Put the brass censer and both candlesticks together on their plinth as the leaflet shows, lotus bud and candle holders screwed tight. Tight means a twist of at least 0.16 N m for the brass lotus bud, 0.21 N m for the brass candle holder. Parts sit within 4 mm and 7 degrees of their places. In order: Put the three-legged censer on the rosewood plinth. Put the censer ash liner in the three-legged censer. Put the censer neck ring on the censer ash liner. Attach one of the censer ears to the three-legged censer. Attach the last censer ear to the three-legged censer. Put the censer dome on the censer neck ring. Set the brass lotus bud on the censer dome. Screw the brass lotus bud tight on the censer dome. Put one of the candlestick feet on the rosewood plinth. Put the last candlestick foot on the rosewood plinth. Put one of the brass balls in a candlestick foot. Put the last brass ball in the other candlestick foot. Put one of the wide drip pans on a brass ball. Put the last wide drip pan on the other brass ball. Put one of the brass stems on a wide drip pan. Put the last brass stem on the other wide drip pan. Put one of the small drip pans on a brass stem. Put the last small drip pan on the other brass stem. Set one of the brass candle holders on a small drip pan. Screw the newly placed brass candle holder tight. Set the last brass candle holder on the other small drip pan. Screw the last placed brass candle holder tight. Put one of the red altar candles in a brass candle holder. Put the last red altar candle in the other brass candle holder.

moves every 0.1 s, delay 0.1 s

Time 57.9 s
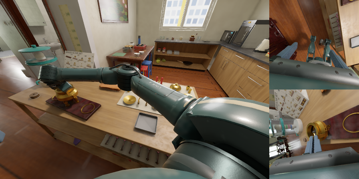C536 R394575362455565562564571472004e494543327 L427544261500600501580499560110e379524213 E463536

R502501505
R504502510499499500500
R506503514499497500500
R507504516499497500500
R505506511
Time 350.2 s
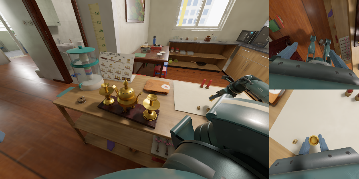C536 R637609377478588542589500545029e617556287 L427544261500600501580499560110e379523213 E463536

R440485502500488501500
R440485502500488501500e501499495
R440485502500488501500
R440485502500489501500
R441485502500489500500e499495508
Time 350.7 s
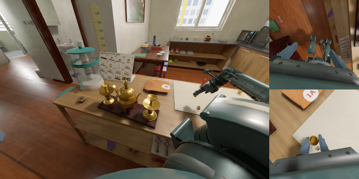C536 R604600378470588536577500564029e619553282 L427544261500600501580499560110e379523213 E463536

R441485502500488500500e497498515
R440485502500488501500e496497518
R441486502500489501500e495495521
R441485502500489500500e493494525
R441485502500489500500e491493528
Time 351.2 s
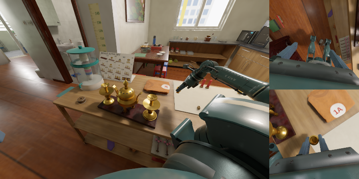C536 R571592378463588529561500579029e617551290 L427544261500600501580499560110e379523213 E463536

R441485502500489501500e489491530
R442485501500489501500e486491532
R441484501500489500500e482491535
R441484502500489500500
R441485502500489500500
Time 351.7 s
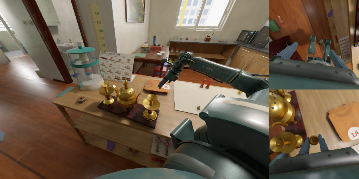C536 R538583378458588520543500590029e610546307 L427544261500600501580499560110e379523213 E463536

R443486501500489501500
R442485501500489501500
R442484502500489500500
R442484501500489500500e460484532
R442485501501489501500
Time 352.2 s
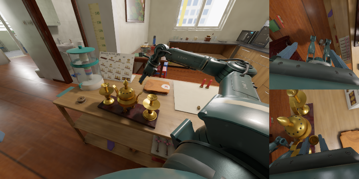C536 R505575379455589510522501597029e593539327 L427544261500600501580499560110e379523213 E463536

R442484502501489501500
R443485502500489500500
R442485502500489500500
R442485501500489500500
R445488501501490501500
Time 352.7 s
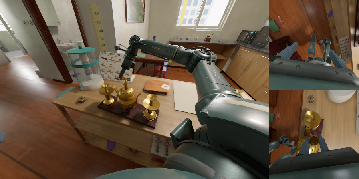C536 R473567379454589499501501600029e566532341 L427544261500600501580499560110e379523213 E463536

R453503501501492501500e455496506
R465519501501494500500
R482524501500496500500
R496521501500499501500
R501511501
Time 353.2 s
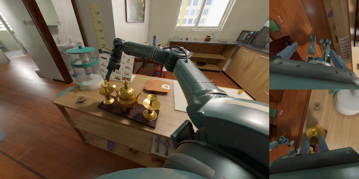C536 R454572379454588493488501599029e544532344 L427544261500600501580499560110e379522213 E463536

R501503500
hold
hold
R496500500
R491502499
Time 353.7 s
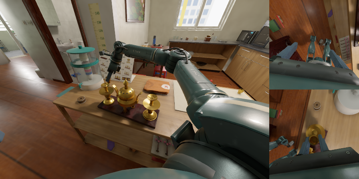C536 R454574379453588494489501599029e545533344 L427544261500600501580499560110e379523213 E463536

R486504498
R484505498
R489506499
R495506500
hold
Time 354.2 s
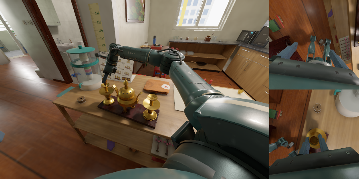C536 R447577378453588494489501599029e539534344 L427544261500600501580499560110e379523213 E463536

hold
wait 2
R500501500
R500503500500500499500
R500505499
R500505499
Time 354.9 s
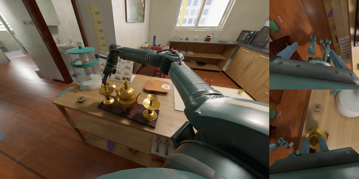C536 R447578378453588494489501599029e538535344 L427544261500600501580499560110e379523213 E463536

R500505500
R500505500
R500505500500500500500
hold
hold
R500505500500507500500
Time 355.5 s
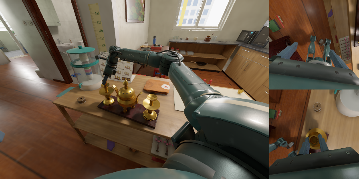C536 R447580378453588494489501599029e538535345 L427544261500600501580499560110e379523213 E463536

R500505500500516500500
R500505501500524500500
R500505501500529499500
R500505501500531499500
R501505500499532499500e497486498
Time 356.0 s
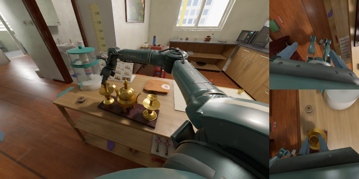C536 R447580379454588510522500597029e542532345 L427544261500600501580499560110e379523213 E463536

R501505500499532499500e493484497
R501505500499533499500
R501505500499532499500
R501505500499532499500
R501505499499533500500
